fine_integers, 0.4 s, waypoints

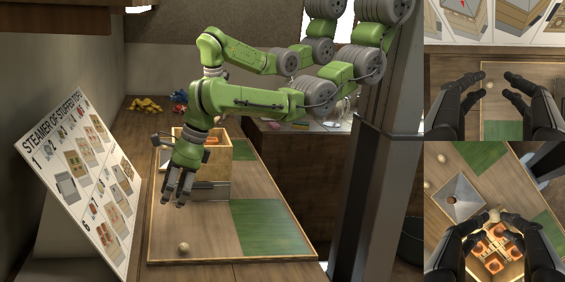R 487 -8 1015, -10 -13 -99, -80 60 0, 16, tips 18 -15 147, 18 17 147, -18 24 146, -18 -23 146. L 633 398 942, 30 0 -95, -1 -100 0, 31, tips 18 24 147, 18 -24 147, -18 -23 147, -18 23 147. Base. Camera 643 1201 1369, -11 -93 -34, -99 11 4
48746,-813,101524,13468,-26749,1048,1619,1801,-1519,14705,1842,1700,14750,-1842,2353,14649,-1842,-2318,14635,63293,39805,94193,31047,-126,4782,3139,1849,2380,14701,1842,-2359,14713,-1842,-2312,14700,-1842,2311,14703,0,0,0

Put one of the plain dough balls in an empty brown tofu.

51458,4640,101331,11610,-27588,878,128,1850,-509,14315,1842,-10,14105,-1842,2395,14645,-1842,-2304,14628,63316,39836,94140,31041,-128,4772,3153,1850,2390,14700,1842,-2370,14707,-1842,-2324,14694,-1842,2323,14698,1,5,0
